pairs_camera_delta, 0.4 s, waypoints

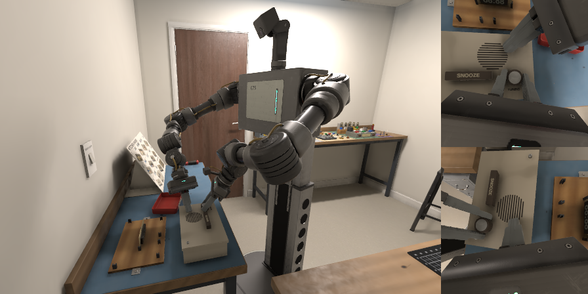R -125 242 768, 30 92 -27, -86 13 -50, 0. L -61 234 789, -57 79 20, -2 -26 97, 31. Base. Camera 518, 0 -96 -27

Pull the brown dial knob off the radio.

R: position x=+0 y=+12 z=+3 rotation rx=+0.8 ry=+0.3 rz=-0.4 | L: position x=-2 y=-3 z=-3 rotation rx=+0.6 ry=+0.0 rz=-0.1 grip=-31 | base forward=+0 left=+0 turn_left=+0.0
